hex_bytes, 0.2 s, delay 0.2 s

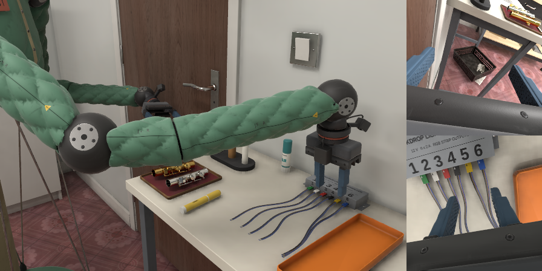R 293 414 743, 10 99 5, 61 -2 -79, 48. L -135 456 1321, 55 26 -80, -79 -16 -59, 110. Camera 1328, 0 36 93, 100 0 0

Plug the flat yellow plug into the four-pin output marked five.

7778017137B5A518085D28007FF7FE801800800000
